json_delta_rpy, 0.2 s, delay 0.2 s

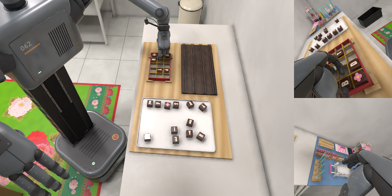R 461 -257 456, 1 -1 -100, 100 0 1, 96, tips 17 -13 122, 29 106 123, 6 107 125, -18 107 121. L 286 510 41, -2 2 -100, -63 78 3, 17, tips 17 -22 108, 26 -67 110, 6 -44 68, -13 -42 60. Camera 731 -229 890, -34 44 -83, 82 57 -3

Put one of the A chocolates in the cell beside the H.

{"left": {"position": {"x": 29.8, "y": -24.4, "z": 5.1}, "rotation": {"roll": 0.2, "pitch": -0.5, "yaw": -1.4}, "grip": 0.22, "index": {"index_x": -0.4, "index_y": -0.4, "index_z": -1.0}, "middle": {"middle_x": 0.0, "middle_y": 0.0, "middle_z": 1.8}, "ring": {"ring_x": 0.2, "ring_y": 1.2, "ring_z": 1.5}}}
